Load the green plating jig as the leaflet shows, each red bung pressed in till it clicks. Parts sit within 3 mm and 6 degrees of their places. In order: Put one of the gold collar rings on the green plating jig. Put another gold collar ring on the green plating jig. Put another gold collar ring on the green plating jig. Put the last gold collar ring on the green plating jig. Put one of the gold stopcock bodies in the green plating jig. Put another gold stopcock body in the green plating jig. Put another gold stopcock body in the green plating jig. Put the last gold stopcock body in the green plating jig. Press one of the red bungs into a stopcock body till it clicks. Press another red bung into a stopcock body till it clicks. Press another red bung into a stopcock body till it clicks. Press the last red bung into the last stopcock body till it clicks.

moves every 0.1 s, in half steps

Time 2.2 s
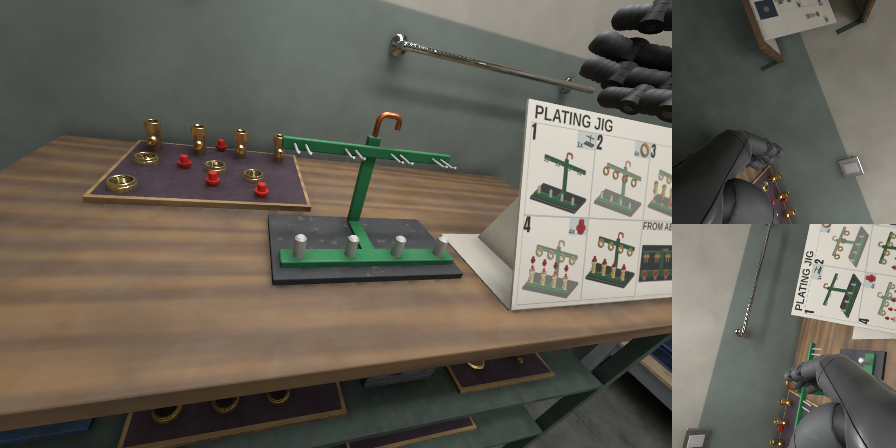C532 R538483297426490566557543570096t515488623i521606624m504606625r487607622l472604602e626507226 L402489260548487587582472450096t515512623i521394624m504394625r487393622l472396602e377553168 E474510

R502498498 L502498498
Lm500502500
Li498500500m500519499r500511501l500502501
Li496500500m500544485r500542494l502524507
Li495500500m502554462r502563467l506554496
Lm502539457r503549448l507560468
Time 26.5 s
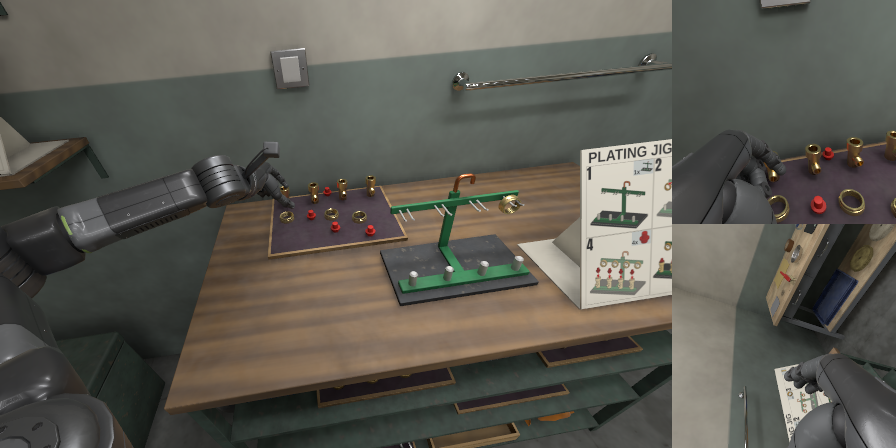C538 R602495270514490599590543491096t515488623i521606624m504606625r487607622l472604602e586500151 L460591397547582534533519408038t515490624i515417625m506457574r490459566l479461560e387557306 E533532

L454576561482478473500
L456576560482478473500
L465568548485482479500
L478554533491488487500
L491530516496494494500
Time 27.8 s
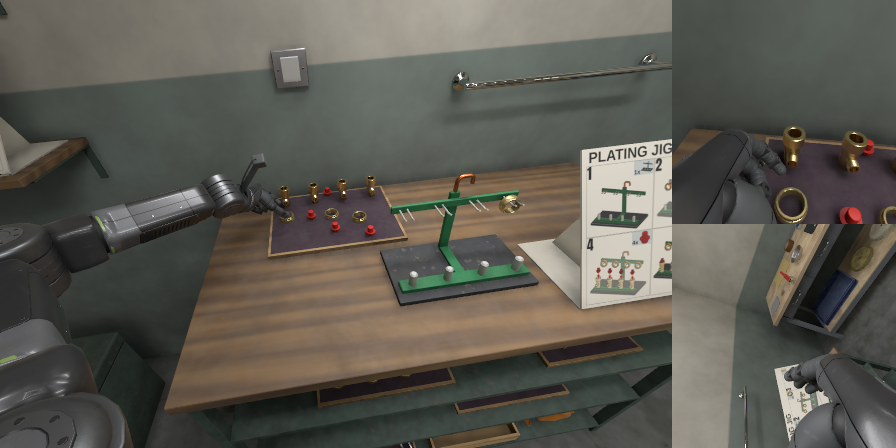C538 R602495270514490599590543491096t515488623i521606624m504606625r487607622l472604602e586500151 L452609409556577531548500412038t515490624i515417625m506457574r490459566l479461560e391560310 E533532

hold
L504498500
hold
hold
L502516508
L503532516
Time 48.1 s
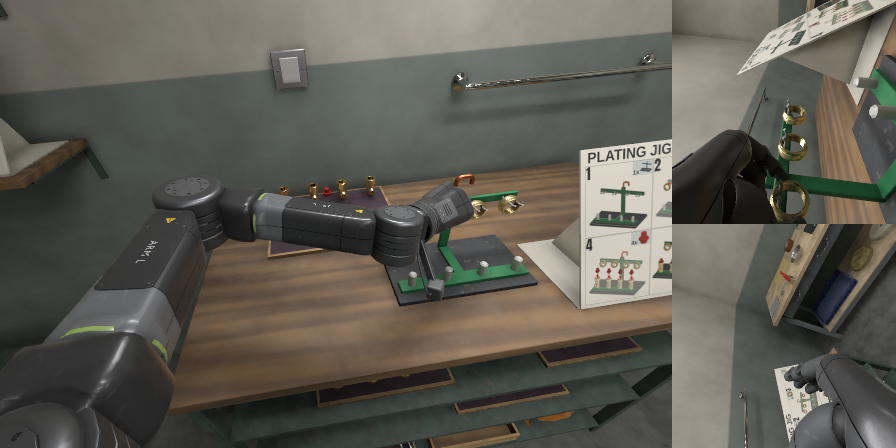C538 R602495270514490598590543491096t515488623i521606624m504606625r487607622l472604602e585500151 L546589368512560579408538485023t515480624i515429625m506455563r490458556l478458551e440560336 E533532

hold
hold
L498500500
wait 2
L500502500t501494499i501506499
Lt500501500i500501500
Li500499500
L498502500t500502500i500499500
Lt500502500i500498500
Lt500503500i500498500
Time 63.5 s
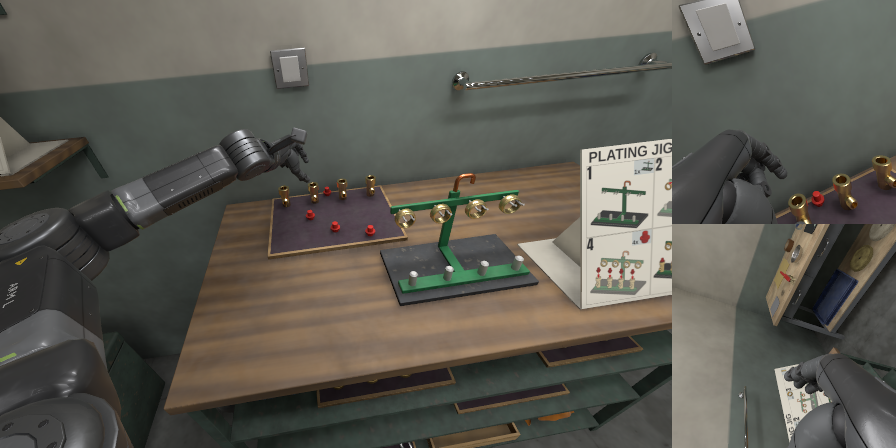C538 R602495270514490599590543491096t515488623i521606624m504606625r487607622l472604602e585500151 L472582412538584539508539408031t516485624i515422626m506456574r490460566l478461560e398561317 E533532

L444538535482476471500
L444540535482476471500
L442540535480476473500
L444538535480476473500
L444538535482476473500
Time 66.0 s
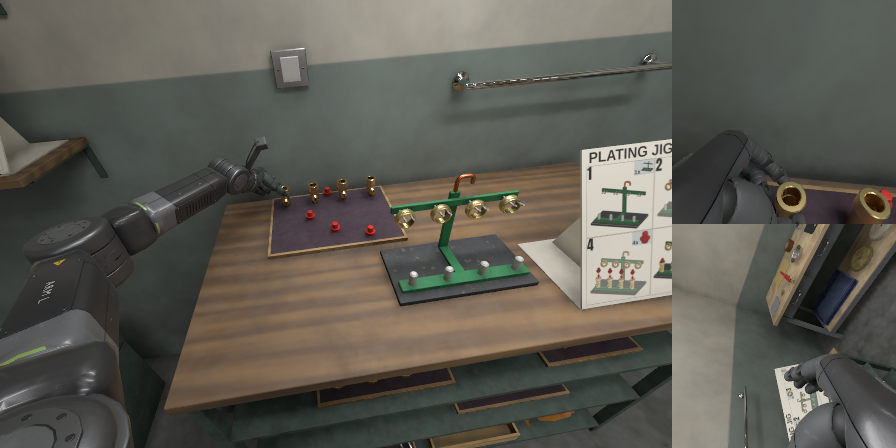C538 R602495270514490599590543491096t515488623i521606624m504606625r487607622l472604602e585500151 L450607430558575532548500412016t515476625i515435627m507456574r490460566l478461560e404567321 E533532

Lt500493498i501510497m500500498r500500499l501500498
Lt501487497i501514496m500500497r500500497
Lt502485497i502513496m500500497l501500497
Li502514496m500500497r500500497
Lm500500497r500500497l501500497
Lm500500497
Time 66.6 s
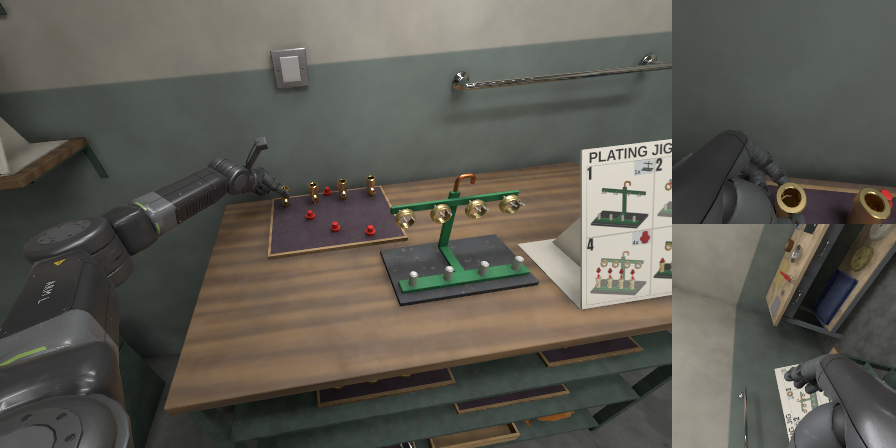C538 R602495270514490599590543491096t515488623i521606624m504606625r487607622l472604602e585500151 L450607430558575532548500412015t515476625i515436626m507456570r491460562l479461557e404567321 E533532

Lm500500497r499500497l500500498
Lm500500497l500500498
L504496498m500500497r500499497l500500498
hold
Lm500500497l500499498
hold
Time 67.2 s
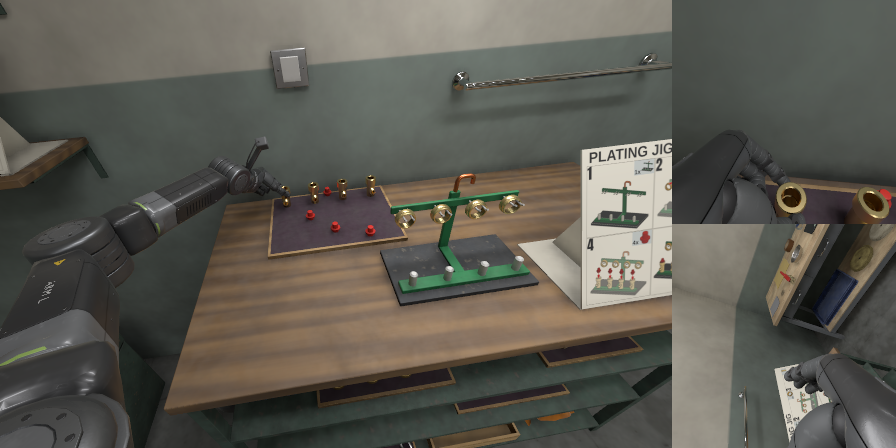C538 R602495270514490599590543491096t515488623i521606624m504606625r487607622l472604602e585500151 L450607430557575532548500412015t515476625i515436626m507456564r491459557l479460552e404567321 E533532

Lm500499498r499499499
L500484500
L500462500r499499499l500499499
L511448487
L530448466
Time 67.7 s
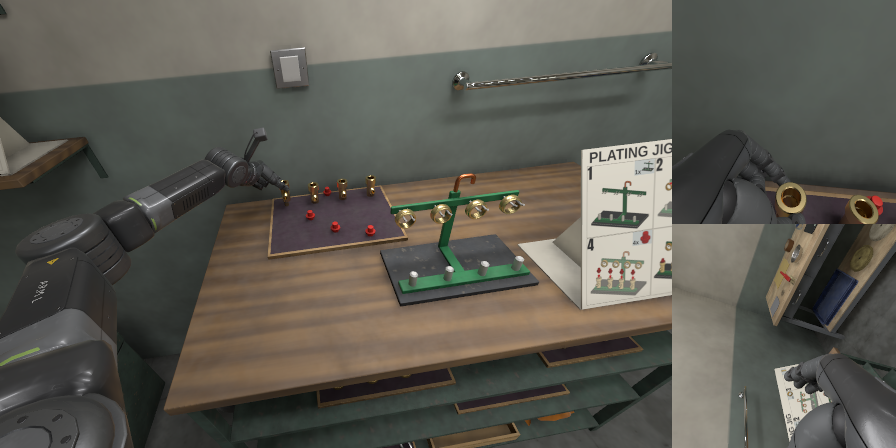C538 R602495270514490599590543491096t515488623i521606624m504606625r487607622l472604602e585500150 L451601429558575532548500412015t515476625i515436626m507455562r490458556l478459551e403565320 E533532

L551462443
L567476426
L575488414498498500500
L579490411
L581490411
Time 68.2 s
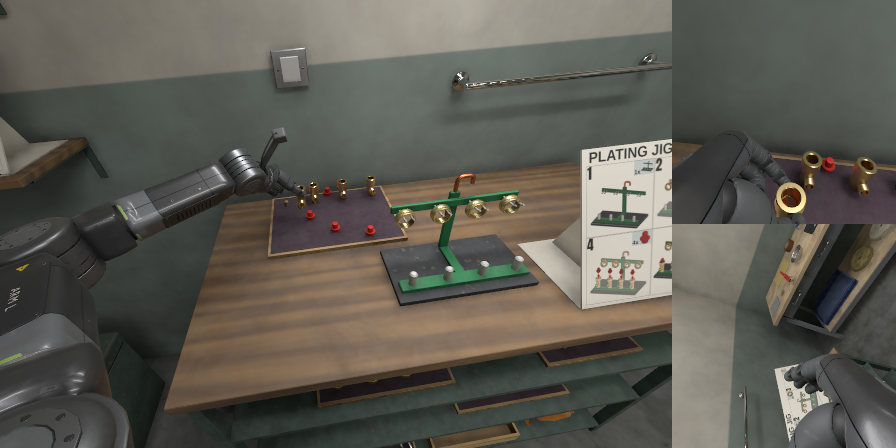C538 R602495270514490598590543491096t515488623i521606624m504606625r487607622l472604602e585500151 L465596412557575532549500413015t515476625i515436626m507455562r490458556l478459551e397563316 E533532

L579492413e494494496
L579492413e502494502
L579492413500500500500
L581492413
L581492411
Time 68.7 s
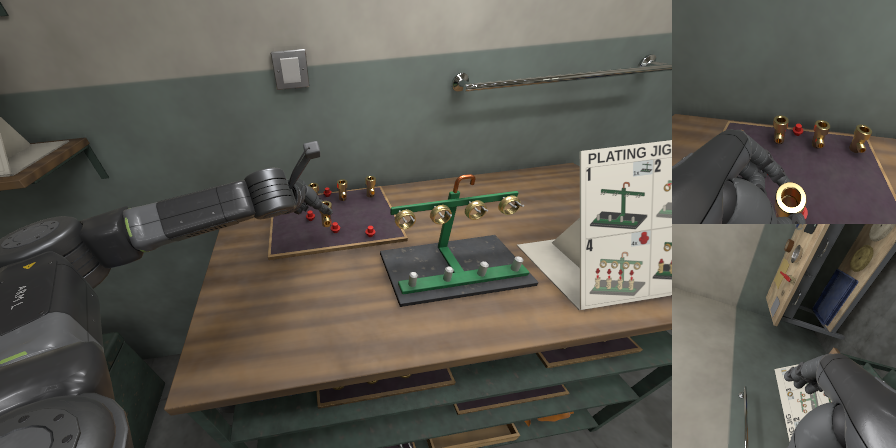C538 R602495270514490598590543491096t515488623i521606624m504606625r487607622l472604602e585500151 L486595387557575533550500413015t515476625i515436626m507455562r490458556l478459551e398563317 E533532

L581492413
L581492413498500500500e542514535
L581492413e556512541
L581490415500498500500e567512546
L585492417e583516549
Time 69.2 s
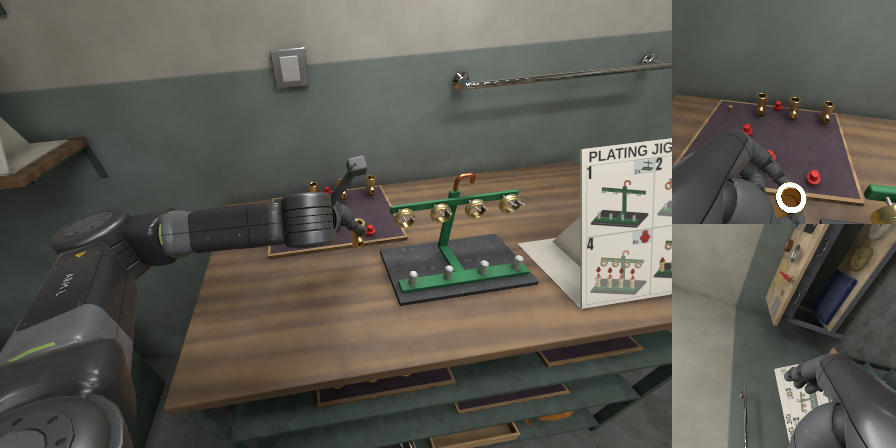C538 R602495270514490598590543491096t515488623i521606624m504606625r487607622l472604602e585500151 L504593365557575533551500414015t515476625i515436626m507455562r490458556l478459551e410566325 E533532

L591492423e599518550
L596494434e615518547
L603492444498498500500e628516544
L609492456e634512536
L612494471500498500500e635506524
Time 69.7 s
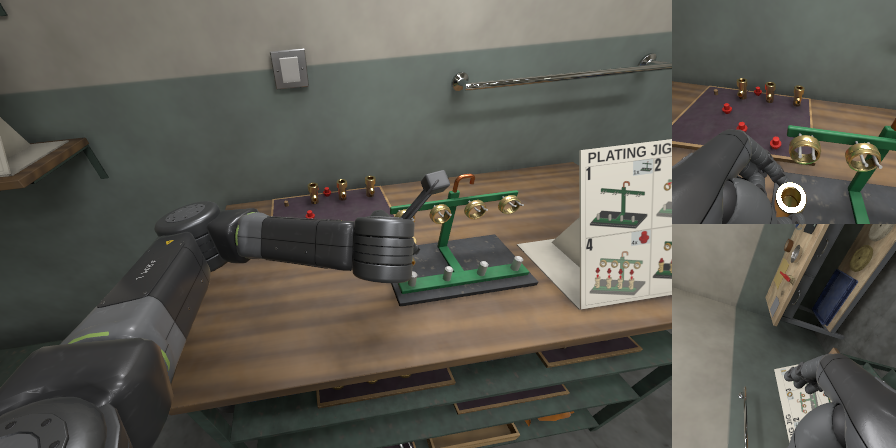C538 R602495270514490598590543491096t515488623i521606624m504606625r487607622l472604602e585500151 L528592350556575534552499414015t515476625i515436626m507455562r490458556l478459551e438570335 E533532

L615496483e631502514
L616494497500498500500e624498503
L616496509500498500500e617496495
L615494519500496500500e609490488
L611496525e599488484
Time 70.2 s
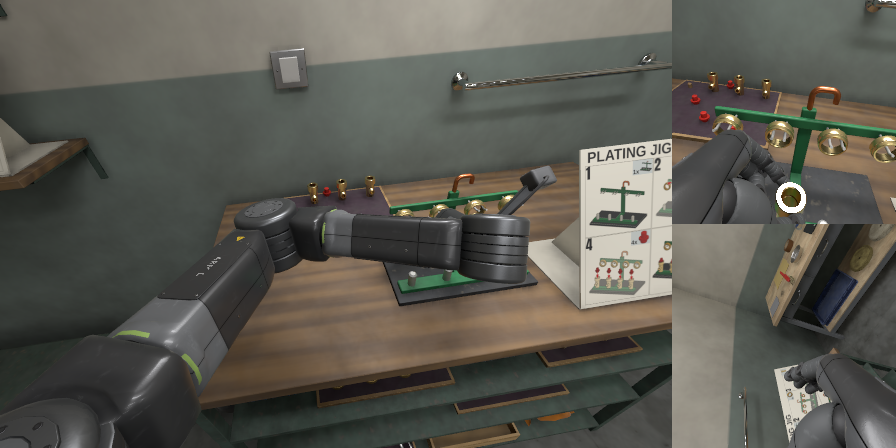C538 R602495270514490598590543491096t515488623i521606624m504606625r487607622l472604602e585500151 L557591350555576535554500416015t515476625i515436626m507455562r490458556l478459551e468570334 E533532

L611494527500498498500e599488478
L609494528500498498500e596486472
L605496526e598486464
L591500523502498498500e584488463
L567508516e564494468
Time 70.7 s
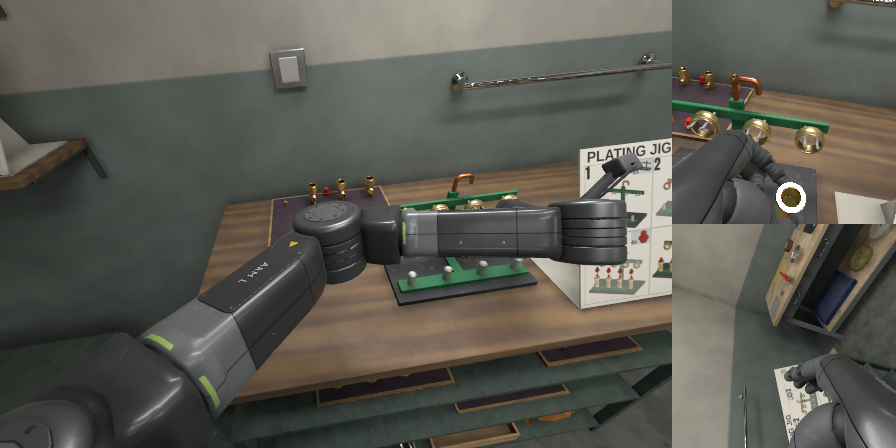C538 R602495270514490598590543491096t515488623i521606624m504606625r487607622l472604602e584500151 L582591355554576536556500417015t515476625i515436626m507455562r490458556l478459551e492567326 E533532

L537510512
L514506507
L498502502500500500500
hold
L496496500
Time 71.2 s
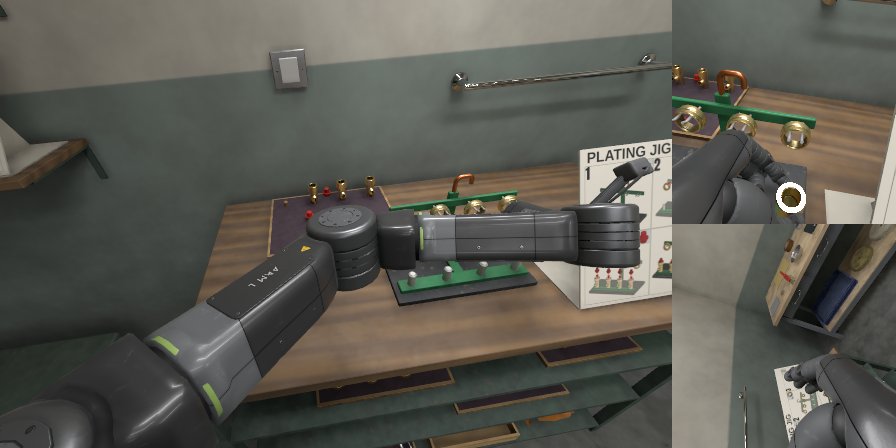C538 R602495270514490599590543491096t515488623i521606624m504606625r487607622l472604602e584500151 L586593356554576537556500417015t515476625i515436626m507455562r490458556l478459551e497567323 E533532

L498498500
L494504502
L492512502
L490516503
L494518500
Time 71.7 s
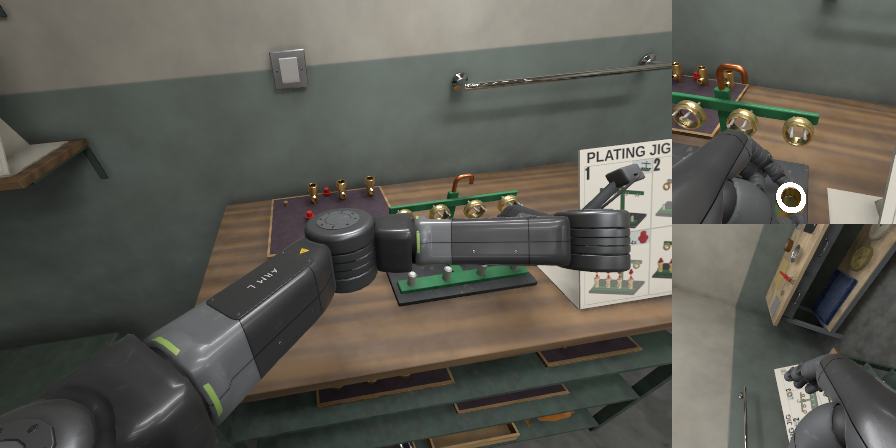C538 R602495270514490599590543491096t515488623i521606624m504606625r487607622l472604602e584500151 L585596356554576537556500417015t515476625i515436626m507455562r490458556l478459551e496568323 E533532

L496524500
L498530498
L498532500
L498528500
L498516500
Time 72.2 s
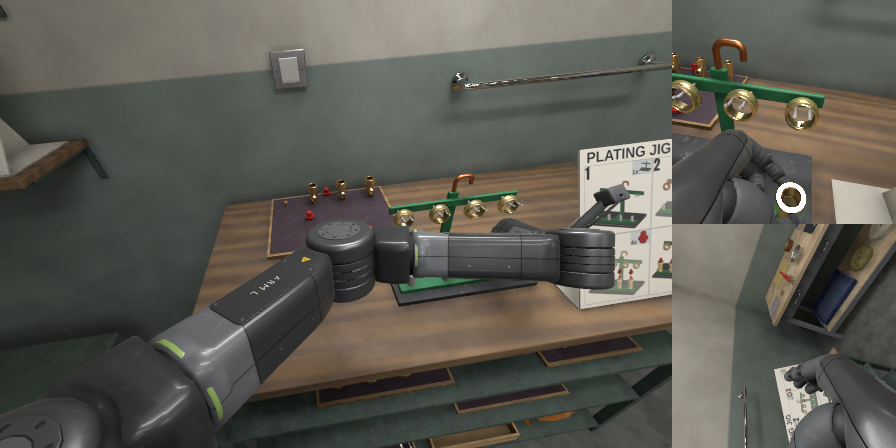C538 R602495270514490599590543491096t515488623i521606624m504606625r487607622l472604602e584500151 L585604356554576537556500417015t515476625i515436626m507455562r490458556l478459551e495573322 E533532

L498504498
hold
hold
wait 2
L494496498
hold
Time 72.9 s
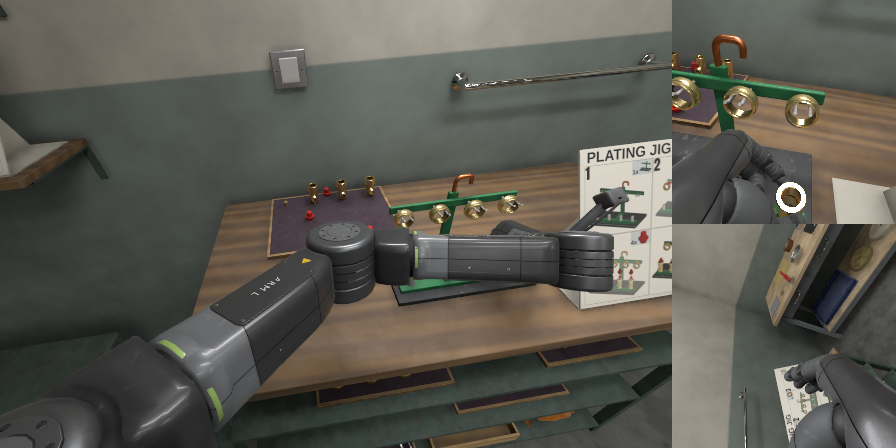C538 R602495270514490599590543491096t515488623i521606624m504606625r487607622l472604602e584500151 L585604356554576537556500417015t515476625i515436626m507455562r490458556l478459551e495573322 E533532

hold
hold
L496498500t501492498i501507498
L496500500t500499500i500500501
Lt500501500i500499500
Lt500502500i500499499
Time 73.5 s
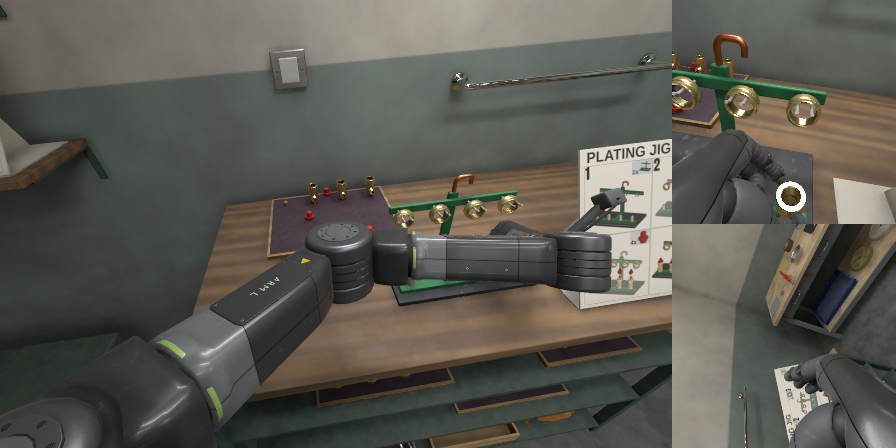C538 R602495270514490598590543491096t515488623i521606624m504606625r487607622l472604602e584500151 L585604356554576537556500417017t515476625i515434627m507455562r490458556l478459551e495574323 E533532

Lt500502500i500499499
Lt500503500i500498500
Lt500505500i500492500m500501504r500500503l500500502
Lt500499500i500498500m500502507r500501503l500501503
L496480500t500503500i500494500m500502507r501503504l501502506
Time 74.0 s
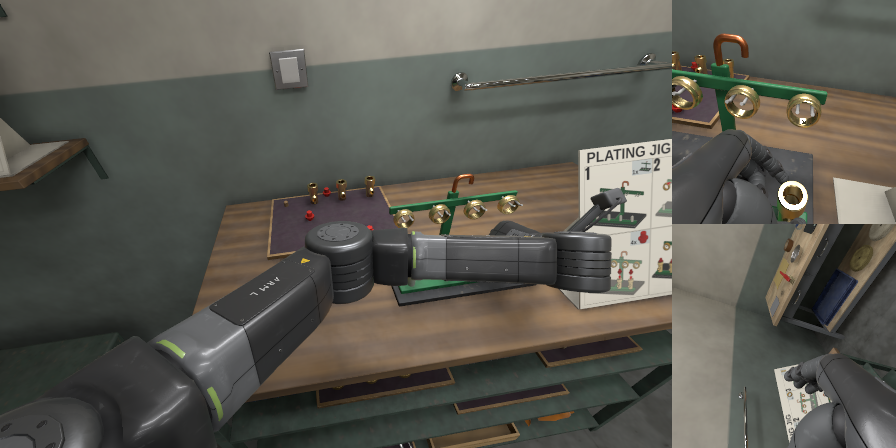C538 R602495270514490598590543491096t515488623i521606624m504606625r487607622l472604602e584500151 L585604356554576537556500417023t515481625i515428626m507456566r490458558l478459553e495574323 E533532

L494454498t500505500i500493500m499500506r500501506l500501504e498472508
L462452492t500505500m499500505l500500503
L421474481500502500500l500500502
L389500473500504500500m500500502r500500502
L380508471500504498500r500500502l501500501e392520536
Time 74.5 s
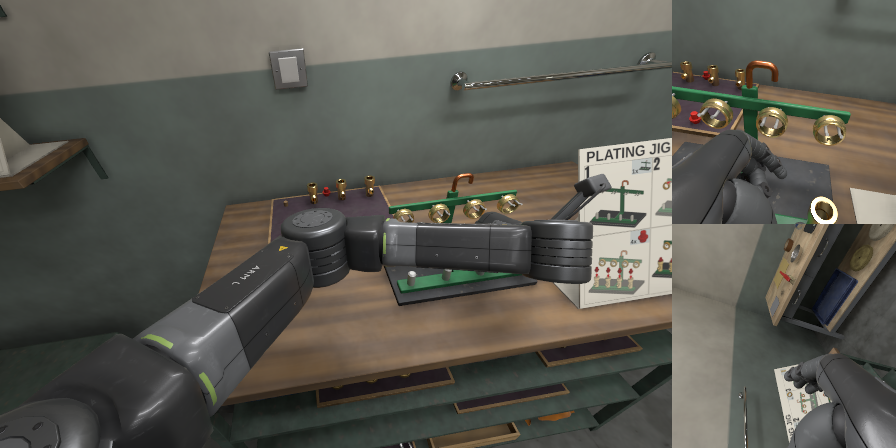C538 R602495270514490599590543491096t515488623i521606624m504606625r487607622l472604602e584500151 L575598354555576536555500416030t515485625i515422626m506457573r490460564l478460558e483572329 E533532

L380514471500504498500l501500501e390516528
L382514471500504500500e391514522
L381516475e389514513
L377514483498504502500l500501501e381510507
L376510497498504500500e372502498
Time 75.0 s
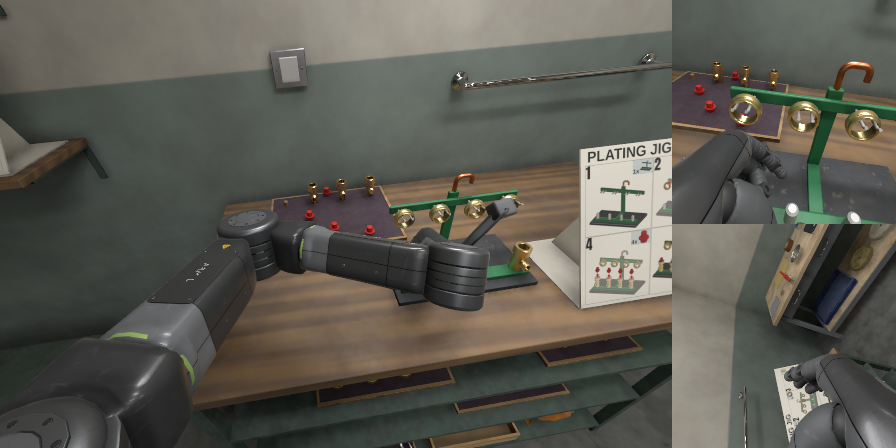C538 R602495270514490599590543492096t515488623i521606624m504606625r487607622l472604602e585500151 L543601349557575534552500414031t515485625i515421626m506457574r490460566l479461559e456575335 E533532

L377510511498504500500e364496490
L382508529500504500500e361486480
L389506546500506500500
L398502562
L405498579500504500500
